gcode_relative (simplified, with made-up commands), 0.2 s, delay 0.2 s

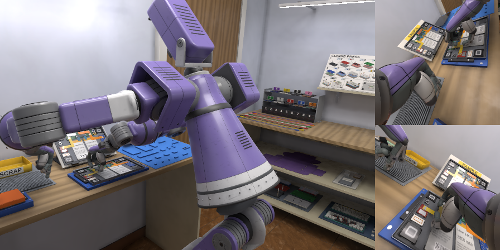R 429 199 832, 12 13 -98, 99 7 13, 8, tips 17 30 106, 18 63 108, 6 43 74, -10 40 66. L 443 378 860, -2 1 -100, -71 71 2, 0, tips 21 -44 80, 17 -48 125, 7 -43 74, -10 -40 66. Base. Camera -536 728 1316, 64 -72 -25, -74 -67 5

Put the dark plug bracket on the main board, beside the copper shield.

T1 G91 G1 X-0.2 Y-45.5 Z-0.2 A-0.3 B0.7 C6.9 S31.7
T1 M100 (thumb) -0.6 -2.0 0.8
T1 M100 (index) -0.3 1.7 0.9
T2 G91 G1 X-3.1 Y-42.3 Z-1.8
